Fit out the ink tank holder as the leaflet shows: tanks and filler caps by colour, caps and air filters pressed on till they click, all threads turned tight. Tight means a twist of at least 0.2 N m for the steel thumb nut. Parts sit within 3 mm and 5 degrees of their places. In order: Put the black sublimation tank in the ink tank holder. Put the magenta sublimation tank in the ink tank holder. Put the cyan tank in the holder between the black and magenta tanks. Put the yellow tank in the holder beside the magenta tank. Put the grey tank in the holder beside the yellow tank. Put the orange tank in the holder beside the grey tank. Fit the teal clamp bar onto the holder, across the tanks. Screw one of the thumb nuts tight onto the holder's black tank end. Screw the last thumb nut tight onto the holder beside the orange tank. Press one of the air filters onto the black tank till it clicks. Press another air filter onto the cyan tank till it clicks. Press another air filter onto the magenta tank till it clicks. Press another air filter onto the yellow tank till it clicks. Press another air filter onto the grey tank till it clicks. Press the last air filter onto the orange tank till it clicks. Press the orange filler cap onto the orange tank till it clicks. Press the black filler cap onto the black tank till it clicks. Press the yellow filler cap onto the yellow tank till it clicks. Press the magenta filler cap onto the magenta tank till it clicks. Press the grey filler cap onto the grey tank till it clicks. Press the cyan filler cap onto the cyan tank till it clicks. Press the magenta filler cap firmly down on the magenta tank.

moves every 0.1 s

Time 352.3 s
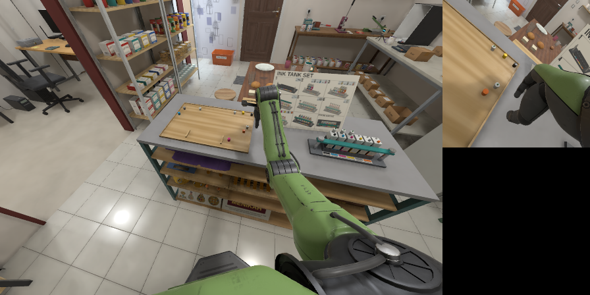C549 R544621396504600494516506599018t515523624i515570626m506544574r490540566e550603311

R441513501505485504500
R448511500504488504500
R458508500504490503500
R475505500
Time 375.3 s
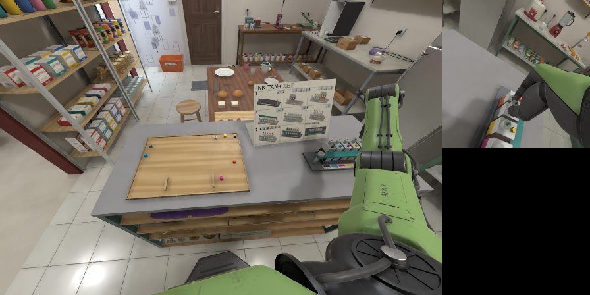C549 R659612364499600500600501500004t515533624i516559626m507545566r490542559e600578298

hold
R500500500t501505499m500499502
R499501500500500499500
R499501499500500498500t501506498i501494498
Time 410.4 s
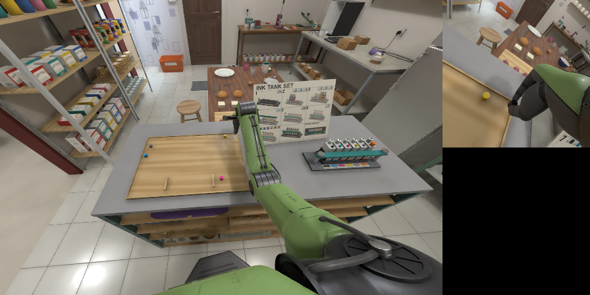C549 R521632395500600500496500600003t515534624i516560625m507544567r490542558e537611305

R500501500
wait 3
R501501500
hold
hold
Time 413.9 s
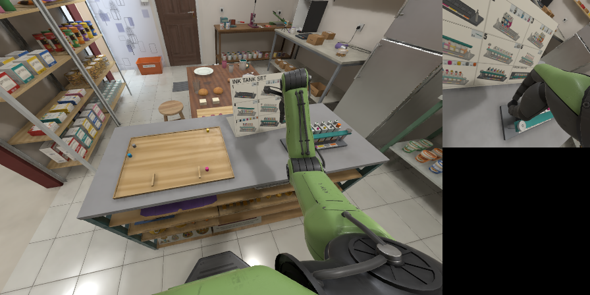C548 R571604385506599489546507588003t515534624i516560625m507544565r490542558e564599314

R499500501 B467500500
B484500501
B496500504
B501500508
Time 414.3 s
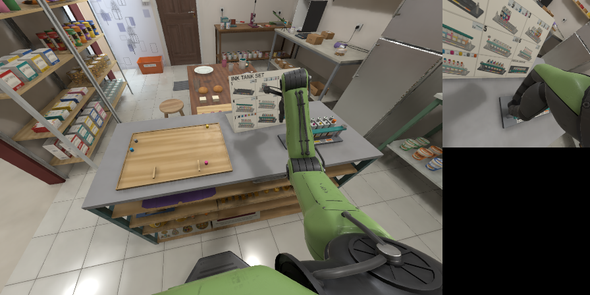C549 R570604384506599489546507588003t515534624i516560625m507544565r490542558e565599310

B501500509
hold
hold
hold
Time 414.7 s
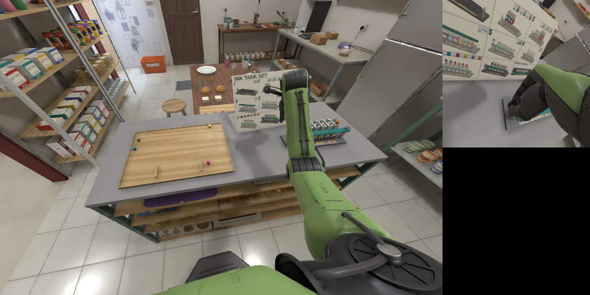C549 R571604384506599489546507588003t515534624i516560625m507544565r490542558e565599311

hold
hold
hold
R519499502501507500500
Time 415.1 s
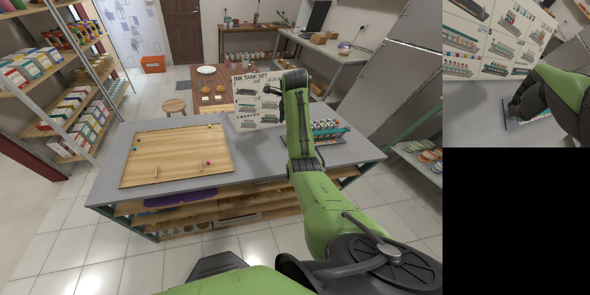C549 R571604384506599489546507588003t515534624i516560625m507544565r490542558e565599310

R539498505503515500500
R553498507505520501500
R559500506506523502500
R559505505506525503500
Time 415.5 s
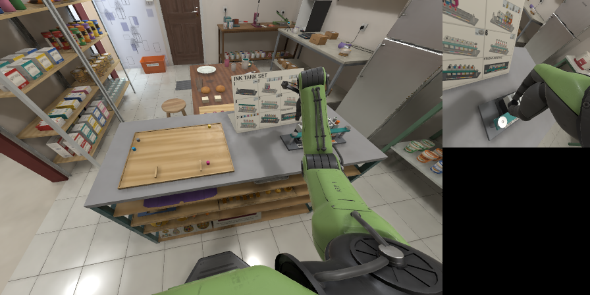C549 R590604387502600494568503573003t515534624i516560625m507544565r490542558e574594309

R552511504506523504500
R532519502504515502500
R512524500
R500518499
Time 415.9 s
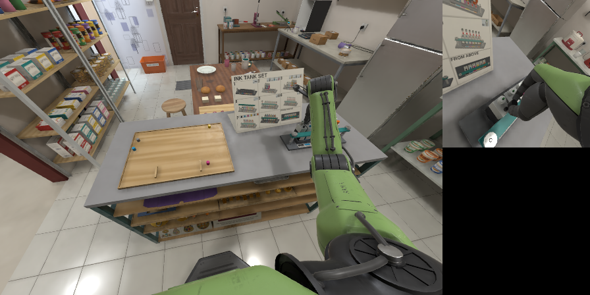C549 R605612389498600499583502556003t515534624i516560625m507544565r490542558e580592307

hold
R499500499
hold
R500500499500500500500
R500500500
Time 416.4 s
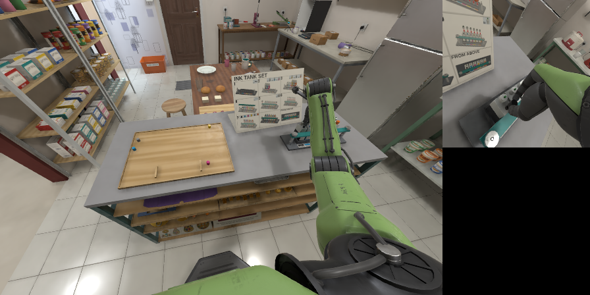C549 R604612388498600499583502556003t515534624i516560625m507544565r490542558e580593307

hold
R499499500
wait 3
R499503500t502509497i501492497r500501499
R498505500t502510497i501491497m500501499r500501498
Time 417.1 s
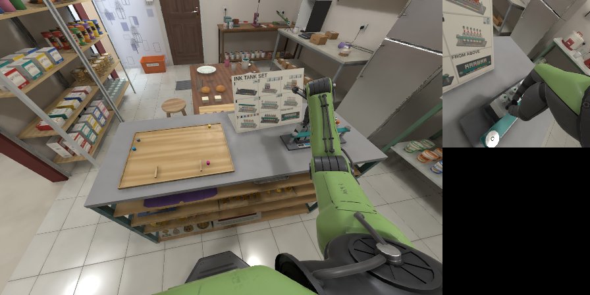C549 R604613388498600499583502556003t515534624i516560625m507544565r490542558e580593307

R498506500t502511497m500501498
R499504500i501491497
R500504500
R500504500t501510497
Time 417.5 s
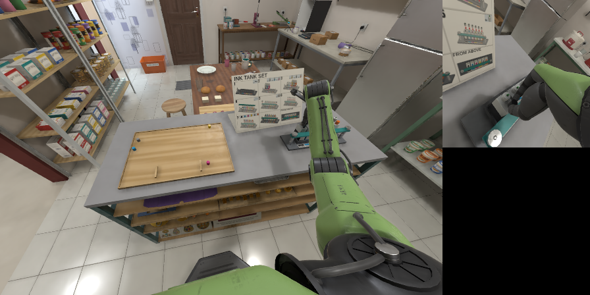C549 R604615388498600499583502556003t516535624i516560625m507545563r490543556e580594306

hold
hold
hold
R499502500t502516494i503484494
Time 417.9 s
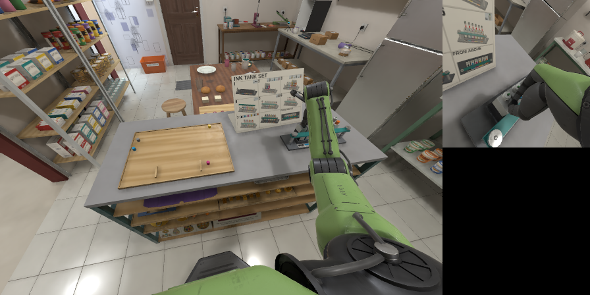C549 R604615388498600499583502556003t516535624i516560625m507545563r490543556e580595306

R499504500t502523491i504477491
R499506500
R499506500501500499500i503477490
R499508499t504523491
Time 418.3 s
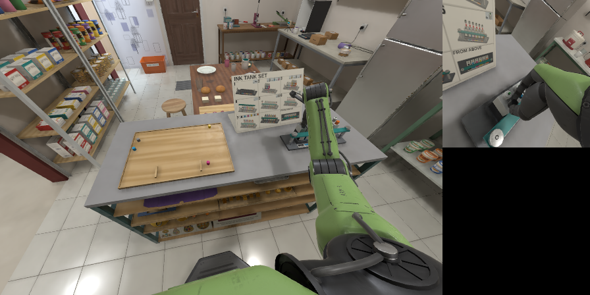C549 R604617389499600500582501557001t514536623i520559625m507545563r490543556e580596306

R500509500500499499500t506522491r500501499
R500509501
Rt509522491i497477490
R499504501
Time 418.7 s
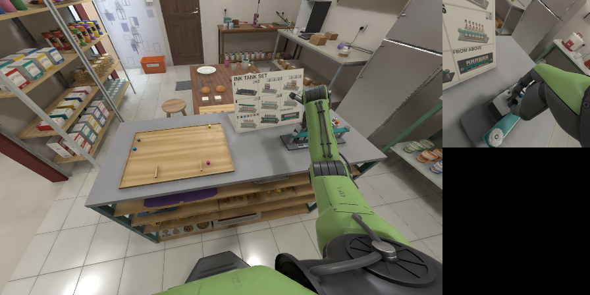C548 R604617389500600501582500557000t512537623i522558625m507545563r490544556e580597305

R500500501
R501497500t511522490i501478490m500500499
R500494499
Rt510519492i499482492
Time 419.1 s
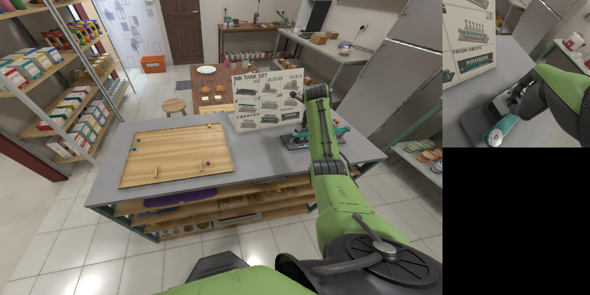C549 R604616388499600499582501557001t515536623i525558625m507545563r490544556e580596305

Rt508521492i495478490
Rt508523490i497476488
Rt509523490i502478490
hold
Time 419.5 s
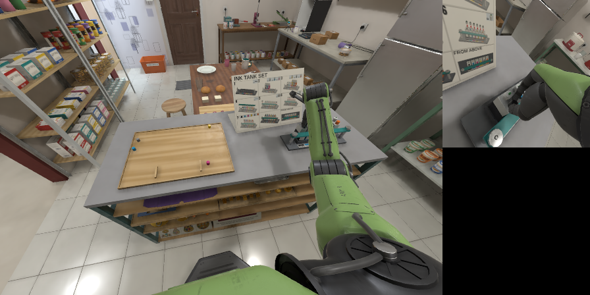C549 R604616388499600500582501557002t516535624i516559625m507545562r490544556e580596305

Rt505513496i502488496
R500501498t493492503i501503501
R500504498t493489503i501506502
Rt493488503i501507502
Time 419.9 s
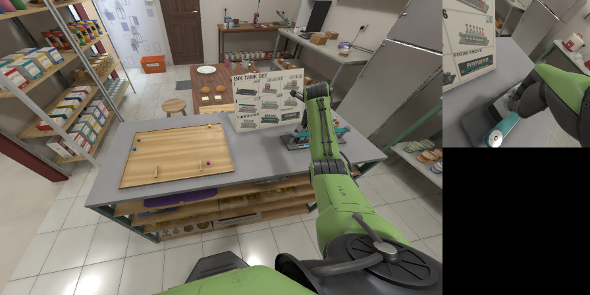C549 R604615389500600501582500557000t520540622i517556624m507545562r490544556e580595305

Rt496490501i501507501
Ri500506500
R500495499t499497500
R499479499t499497500i498502500m500499505r500498504
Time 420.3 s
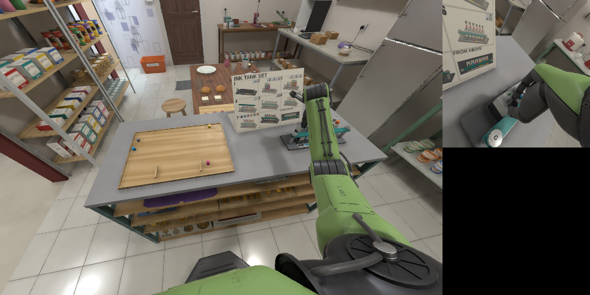C549 R604615388499600500582500557009t516531623i518564625m507545562r490544556e580595305

R491470502500497501500t499493501i498506501m500498507r500497506
R473472509500492502500m499499508r500498507
R459481512499487503500i499504500m499500506r500499506
R455488513499487503500t500498500m500500505
